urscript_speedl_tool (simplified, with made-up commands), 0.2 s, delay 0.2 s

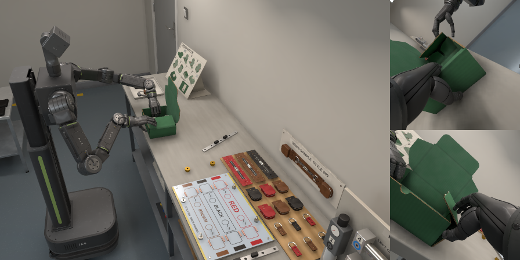R -252 1041 1604, 50 83 24, 78 -56 29, 52, tips 13 8 105, 17 72 106, 3 72 105, -10 72 102, -23 75 91. L -259 1112 1840, 7 98 -19, -29 20 94, 9, tips 13 -28 104, 17 -48 105, 4 -50 104, -10 -47 102, -24 -49 92. Base. Camera 1947, 0 55 83, 100 -1 0

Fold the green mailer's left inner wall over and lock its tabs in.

right: speedl(in_tool([-0.028, 0.007, -0.025, 0.51, 0.20, -0.49]), a=5)
right: rq_move(63)
right: set_thumb([0.000, -0.009, 0.000])
right: set_index([0.000, 0.009, 0.000])
right: set_middle([0.000, 0.007, 0.000])
right: set_ring([0.000, 0.009, 0.000])
right: set_little([0.000, 0.000, 0.000])
left: speedl(in_tool([0.000, 0.000, 0.000, 0.00, 0.00, 0.00]), a=5)
left: rq_move(255)
left: set_thumb([0.000, 0.015, 0.003])
left: set_index([0.000, -0.007, 0.000])
left: set_middle([0.000, 0.000, 0.000])
left: set_ring([0.000, 0.000, 0.000])
left: set_little([0.000, 0.000, 0.000])
set_base([0.000, 0.000, 0.00])
